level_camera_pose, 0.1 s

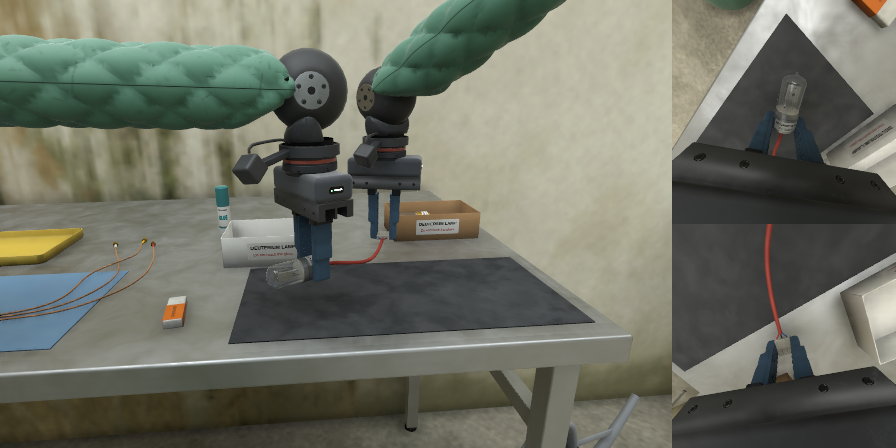R 75 206 635, 0 100 0, -98 0 21, 19. L -32 199 476, 0 100 0, -55 0 84, 29. Camera 1033, 0 29 96, 100 2 0
R519552409500600500402500521019 L492550369500600500445500584029

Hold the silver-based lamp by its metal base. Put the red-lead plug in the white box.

R512545410500600500401500511000 L489543369500600500439500579000
